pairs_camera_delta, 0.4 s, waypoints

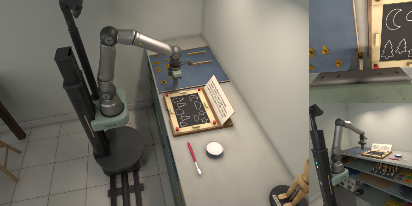R 131 -122 1433, 7 70 71, 16 70 -70, 11. Base. Camera 1010, -8 -70 -71

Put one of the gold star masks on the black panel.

position x=+77 y=+83 z=-91 rotation rx=-0.2 ry=+0.2 rz=-0.1 grip=-11 | base forward=+0 left=+0 turn_left=+0.0
